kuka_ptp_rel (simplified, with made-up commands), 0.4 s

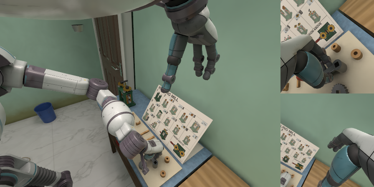R joints 12 120 20 118 -79 59 -140, 579 -381 566, 0 0 -100, 100 0 0, 119, tips 21 -14 152, 30 130 154, 6 130 155. L joints 77 -3 -94 90 26 -98 88, 569 -280 50, 1 17 -99, -100 3 0, 12, tips 21 -40 153, 34 -72 155, 9 -73 154. Torso joints 534. Camera 311 -566 721, 46 70 -56, 83 -55 -1

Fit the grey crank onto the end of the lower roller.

R: PTP_REL {A1 -0.05, A2 0.21, A3 0.15, A4 0.03, A5 0.06, A6 -0.02, A7 0.15}
L: PTP_REL {A1 0.00, A2 9.43, A3 4.33, A4 13.67, A5 0.03, A6 1.51, A7 3.39}
L: GRIP(0.5)
